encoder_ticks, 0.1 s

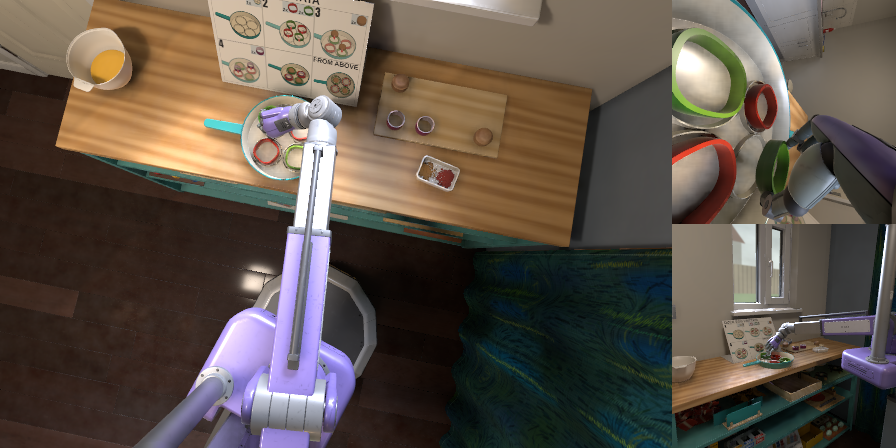R joints -23 80 184 55 -82 -153, 617 415 60, 32 59 -74, -88 48 0, 37, tips 15 7 122, 16 85 123, 7 33 70, -8 29 65, -17 31 57. Torso joints 691. Base. Camera 364 61 1105, 7 4 -100, 47 -88 0
1791,2960,184,2672,1119,311,37,15,7,122,16,85,123,7,33,70,-8,29,65,-17,31,57,691,0,0,2048

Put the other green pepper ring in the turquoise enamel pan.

1791,2958,185,2672,1118,308,22,16,20,121,16,76,124,7,33,70,-8,29,63,-16,31,58,691,0,0,2048
